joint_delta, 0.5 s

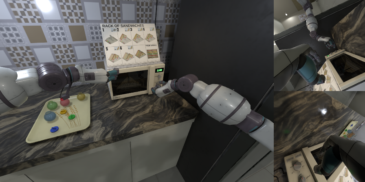R joints 83 46 -52 97 72 -43 -121, 915 -163 139, 97 19 -15, -24 76 -60, 30, tips 22 23 153, 21 93 155, 9 54 93. L joints 116 65 -88 118 76 -9 -70, 786 141 298, 96 -22 -17, 22 97 0, 56, tips 22 -20 153, 30 -96 155, 6 -96 154. Torso joints 440. Base. Head -1 32. Camera 225 -2 527, 85 -2 -53, -2 -100 0

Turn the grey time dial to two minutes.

R497510503570450478578501t500500500i500501500m500500500 L499500501500498499502501t500500500i500500500m500500500 B500500500 E499500
